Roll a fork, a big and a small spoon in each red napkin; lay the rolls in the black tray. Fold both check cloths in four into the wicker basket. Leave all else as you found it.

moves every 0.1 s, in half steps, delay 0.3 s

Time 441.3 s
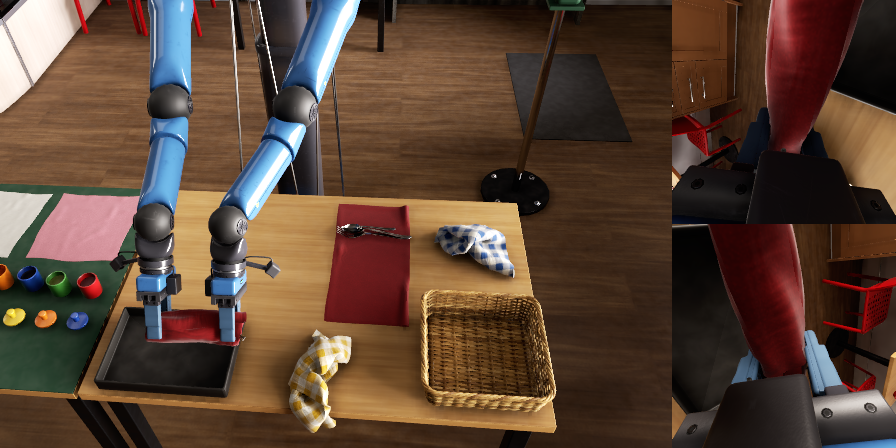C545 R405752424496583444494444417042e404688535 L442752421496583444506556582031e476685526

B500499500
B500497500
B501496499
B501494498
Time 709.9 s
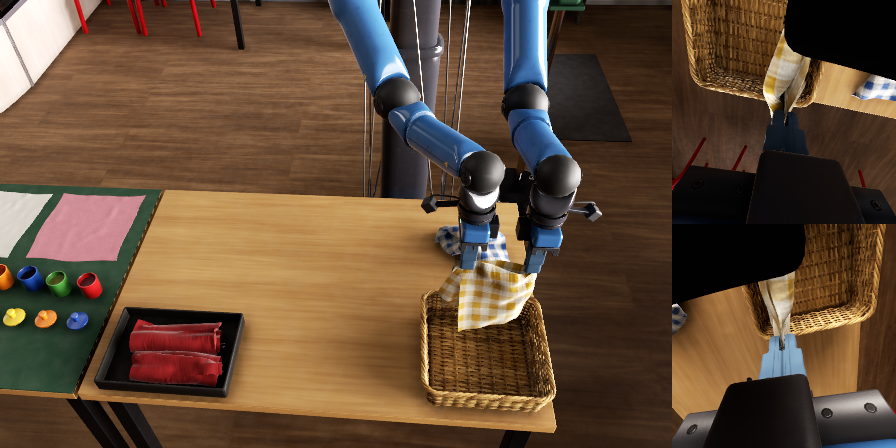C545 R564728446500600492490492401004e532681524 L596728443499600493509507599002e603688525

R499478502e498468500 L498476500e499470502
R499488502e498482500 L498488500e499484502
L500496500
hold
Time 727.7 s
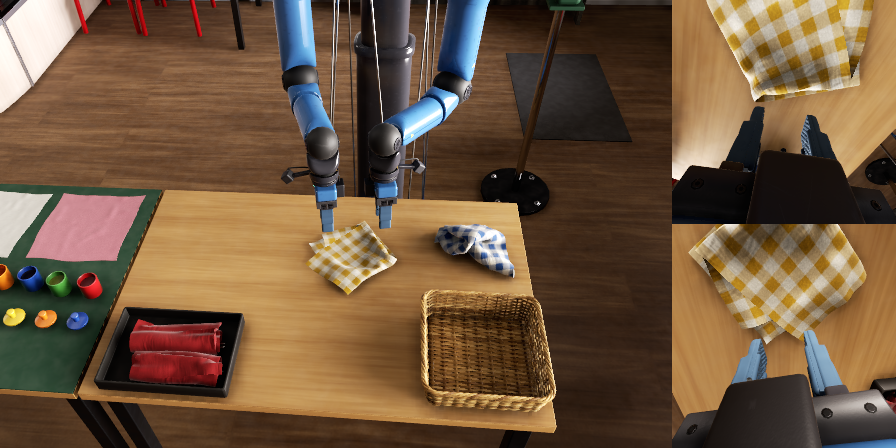C545 R490763509502599489516489402042e474711594 L525763512501599489484511598043e573712582

R492502483502478501500 L480502511502478501500
R492504485502478501503 L480504511504478501503
R492506485502480501500 L478506510504478501500
R494506483502478501500 L475506508502478501500
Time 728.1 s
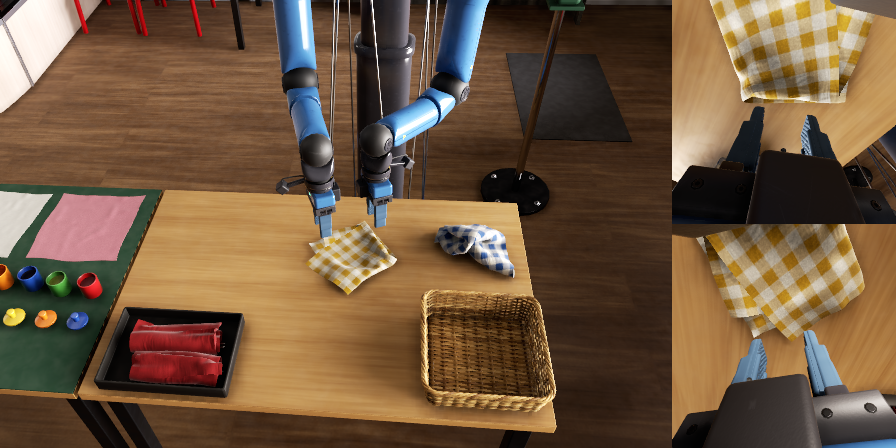C545 R488763506502600491531491405042e474710590 L521763514502600491469509595043e571712581

R494506483502478501500 L476506510502478501500
R494506485502480501503 L478506510502480501504
R497506486502482501500 L480506509502482501500
R498506490502484500500 L481506507502484501500
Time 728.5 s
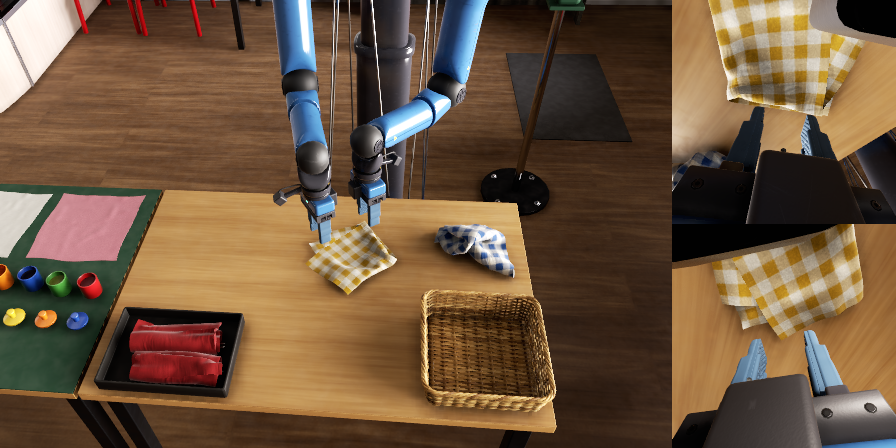C545 R487765502503600494547493412046e474709586 L516765516503600493453507588045e569711579

R498504492502488500500 L487506505502488501500
R499504496 L493504504
R500502498500498500500 L498502500500498500500
hold
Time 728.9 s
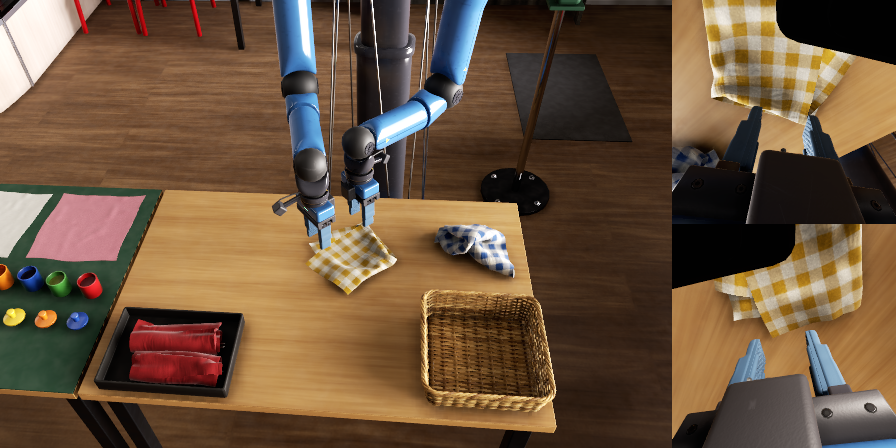C545 R486766499503600496558495419046e474708581 L512766518503600496441505581047e567711578

hold
R503498503500508500500 L508496498500494500500
R508498508500516500500 L518494496502488501500
R513500511500524500500 L525492492502482501500
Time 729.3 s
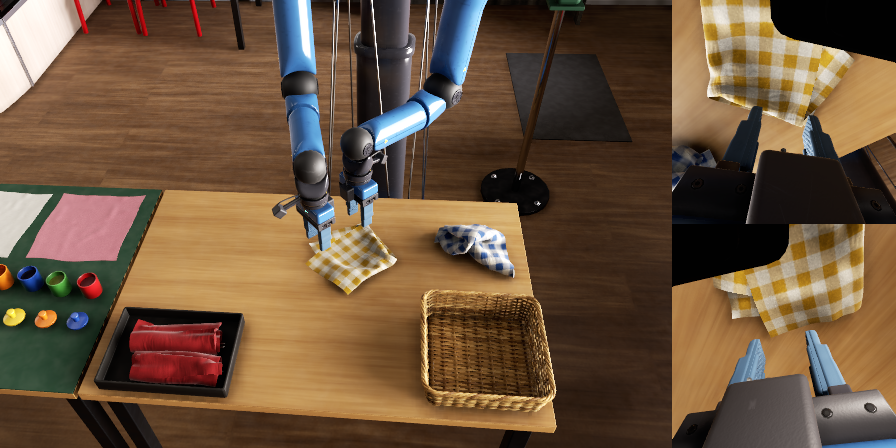C545 R486766499503600496560495420046e475708580 L511767518503600496440505580047e566711577

R515500513500528500500 L531492491500478502500
R516500515500530500500 L533492490500476502500
R516500517500532500500 L531490491502476501500
R516500517500532500500 L528490489502476501500
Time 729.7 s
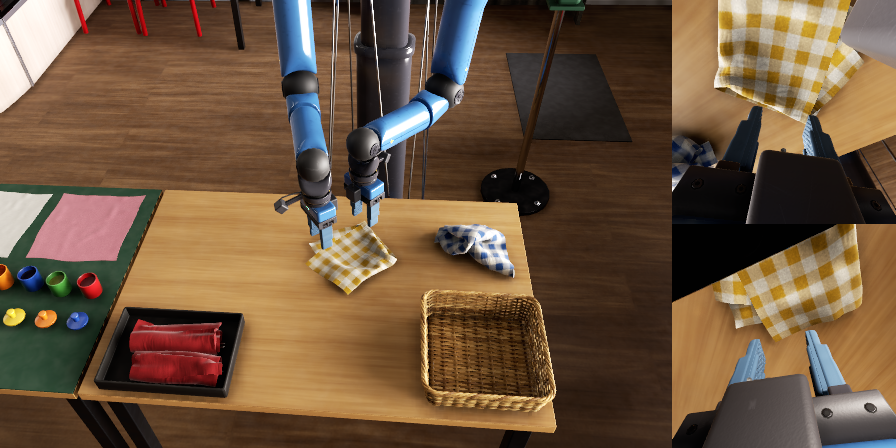C545 R488766500503600496548495412046e475708582 L516765517502600497432503573047e567711578

R516500517500530500500 L529492491502476501500
R516500517500530500500 L527494492500478502500
R516498517500532500500 L525494492500478502500
R518498516500534500500 L525494494502476500500
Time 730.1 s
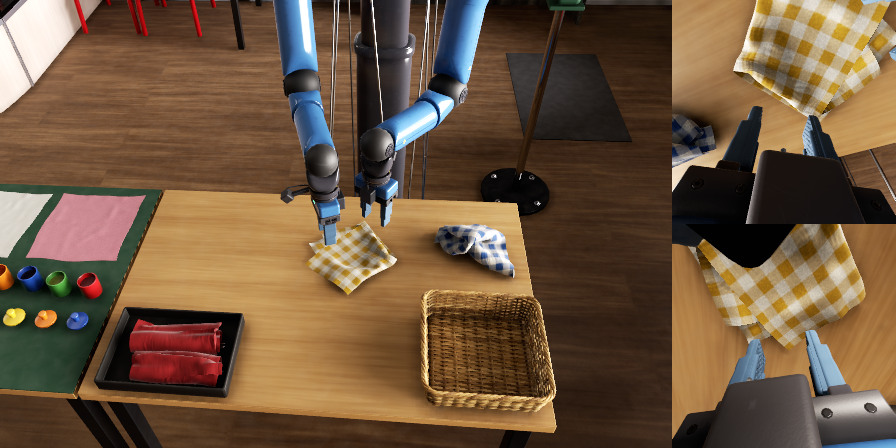C545 R491766504501600495525495403046e476709585 L522763514501600499419501559047e570711578

R519500518500534500500 L523494494502478500500
R519502520500534500500 L521494495500480502500
R519502520500534500500 L521494495500480502500
R522502522502534500500 L521494495500478500500
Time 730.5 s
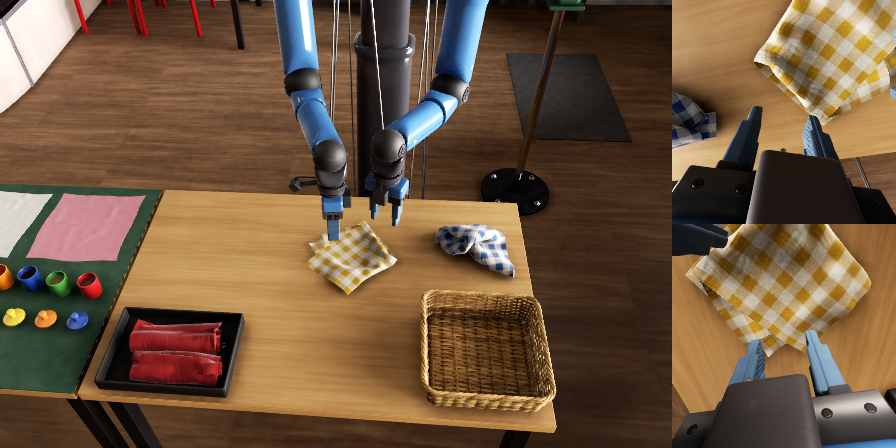C545 R495766508500600495500495400046e476710588 L528762513500600500410500543047e571711579

R523506525502536500500 L521494495500480500500
R525508527502536500500 L523496494500482500500
R525508527502534500500 L521496495500482498497
R525510527500534498500 L520496497500482498500
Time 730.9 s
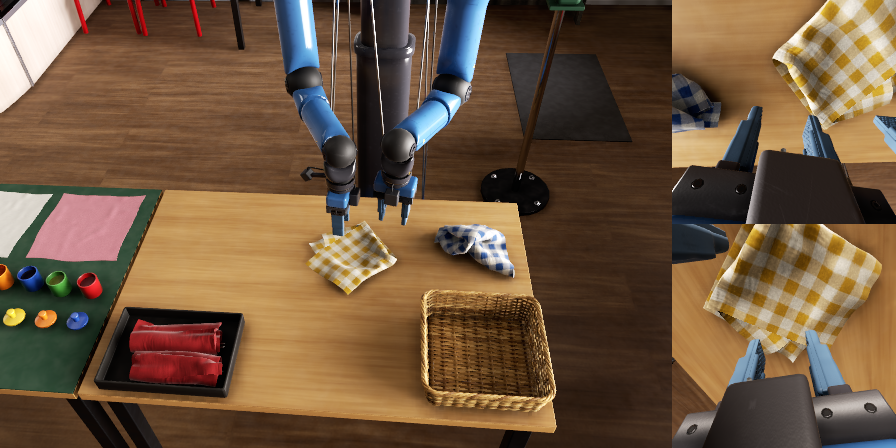C545 R501767513498600496470496405046e477711591 L533761511499600500404499527047e573712580

R523512525500532498503 L518496498500482500500
R520512524502530500500 L516496496500482500500
R519512520502528500500 L516496496500484500500
R516512517501526498500 L514498497500484500500
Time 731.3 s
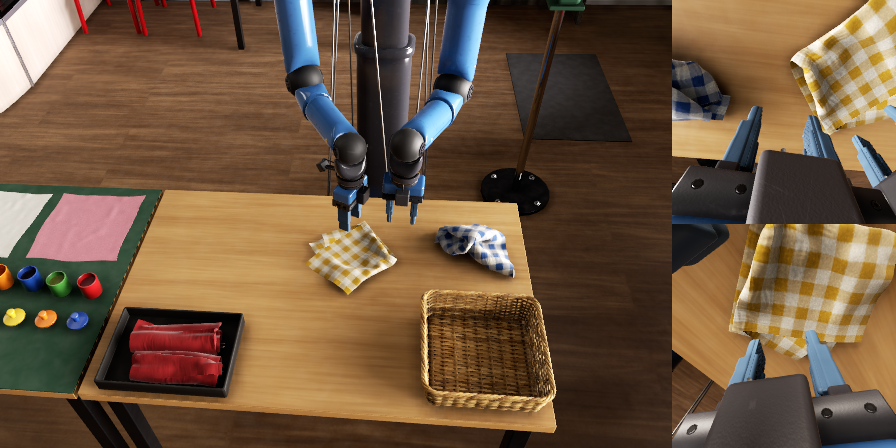C545 R506770519498600497446496416046e477711595 L538760510499600500401499513044e574712581

R512512514501524498500 L510498498500484500500
R506514509502520500500 L506498499500486498500
R505514505502514500500 L504500499500486498497
R502514501500512498500 L504500499500486500500
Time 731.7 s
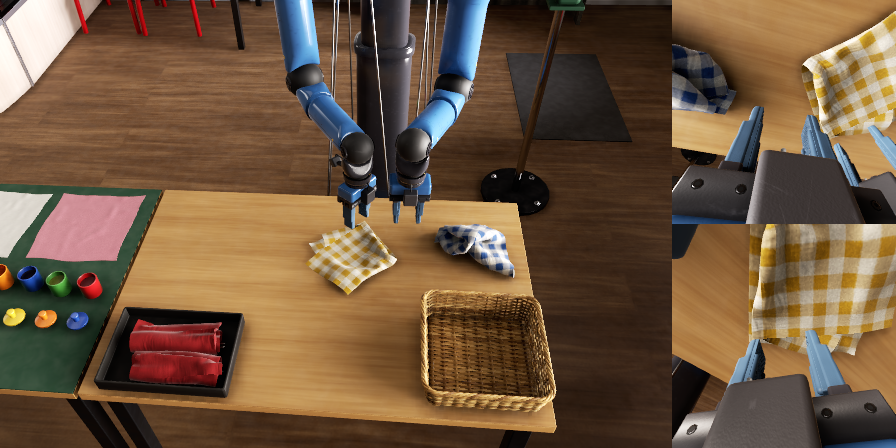C545 R510772522498600498432497427046e477711596 L541759509499600500400499501044e574712581

R502516501500510498500 L504500499500486500500
R500518502502506500500 L502498501500486500500
R502518501502504500500 L503498503500486500500
R502518501500504500500 L503500503500486500500
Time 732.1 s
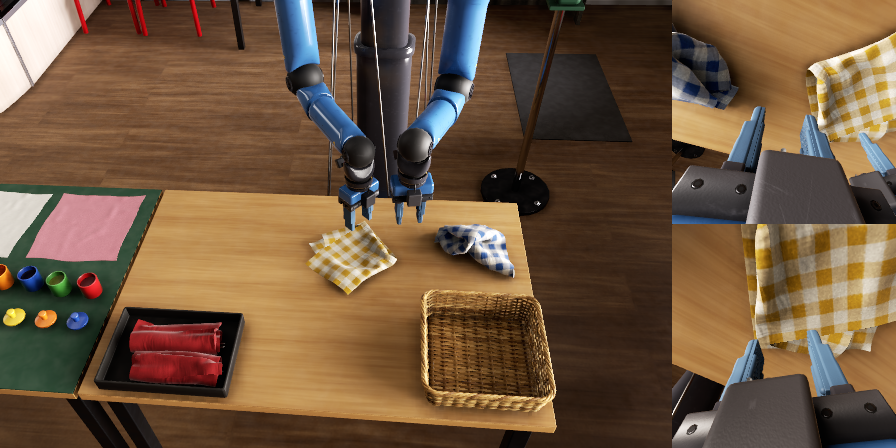C545 R511775523499600499424498435049e477711596 L542759509500600500400500490041e574712581

R500520500500504500500 L503500503500488500500
R500520500 L501500504500488500500
R500516500500502498500 L501500504500490500500
R500512500500502498500 L500500502500492500500
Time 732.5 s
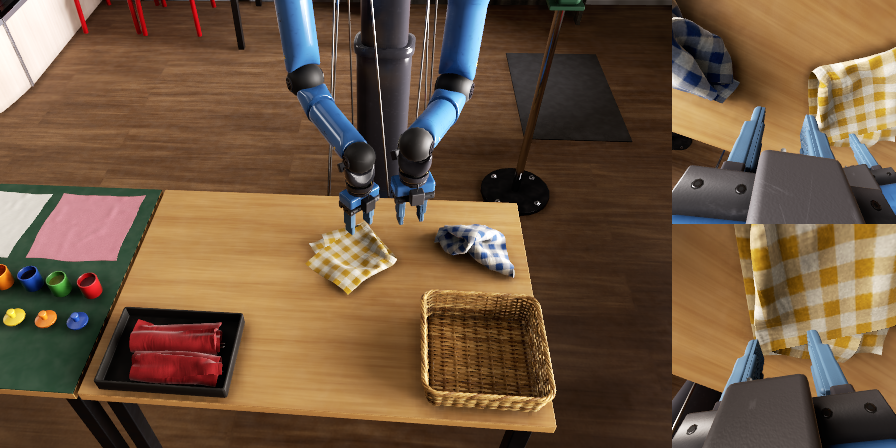C545 R511780523499600500421499438049e477711595 L542759510500600500402500480041e575712582

R500508500500502500500 L500500502500494500500
R500504500
hold
hold
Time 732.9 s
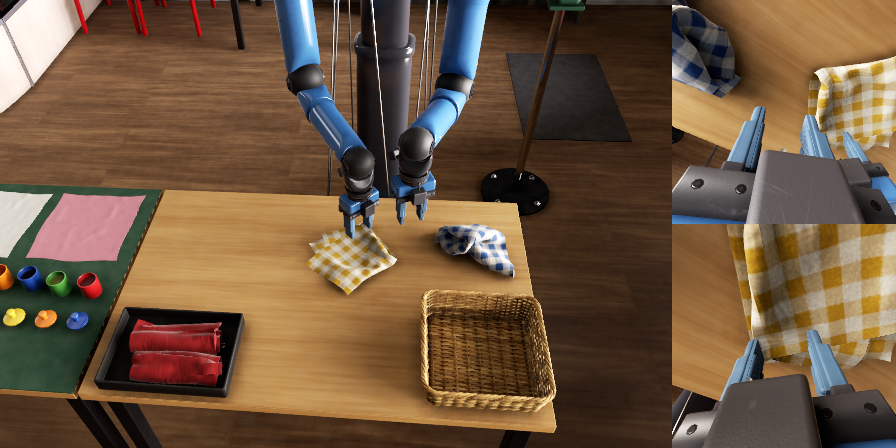C545 R511783523500600500420500440049e477711595 L543759510500600500404500473041e575712582

hold
R500506500
R500514500
R500514500
hold
